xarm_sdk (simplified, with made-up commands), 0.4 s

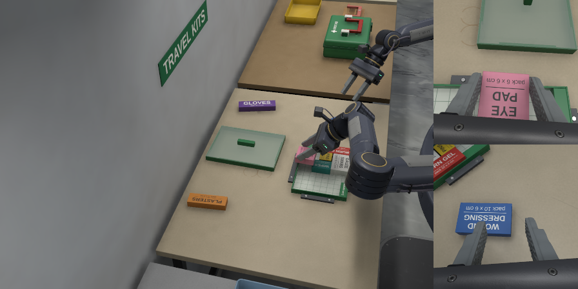R 421 -252 100, 46 54 -71, 76 -64 0, 46. L 537 49 70, 69 -5 -72, -7 -100 0, 57. Base. Camera 398 1289 1117, 25 -73 -63, -96 -28 -6
right.set_servo_cartesian([420.8, -251.6, 100.4, -180.0, -45.2, 49.9])
right.set_gripper_position(352)
left.set_servo_cartesian([536.9, 49.3, 70.5, -179.9, -43.6, -4.2])
left.set_gripper_position(443)
base.move(0.0, 0.0, 0.0)

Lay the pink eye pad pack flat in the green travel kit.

right.set_servo_cartesian([420.8, -251.8, 100.4, -180.0, -45.2, 49.9])
left.set_servo_cartesian([527.1, 2.6, 65.7, -179.6, -43.5, -1.3])
left.set_gripper_position(429)
